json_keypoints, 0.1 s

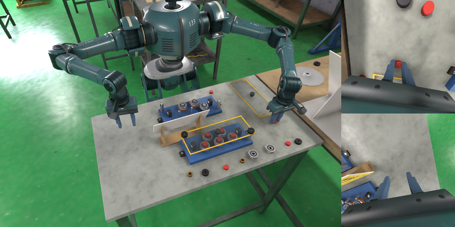R 421 -342 993, 1 1 -100, -17 -99 -1, 45. L 539 310 876, 0 1 -100, 0 -100 -1, 19. Base. Camera 1042 -352 1656, -66 21 -72, 33 94 -3
{"right": {"points": [419.3, -343.5, 1112.6, 426.2, -310.4, 993.0, 415.2, -374.2, 992.3]}, "left": {"points": [539.8, 309.4, 995.7, 539.2, 290.8, 875.6, 539.3, 329.7, 875.8]}, "base": [0.0, 0.0, 0.000]}

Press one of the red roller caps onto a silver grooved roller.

{"right": {"points": [419.8, -343.5, 1112.6, 426.7, -310.5, 993.0, 415.7, -374.3, 992.2]}, "left": {"points": [536.5, 303.8, 996.3, 535.7, 288.0, 876.2, 535.7, 321.2, 876.5]}, "base": [-0.1, 0.0, 0.000]}
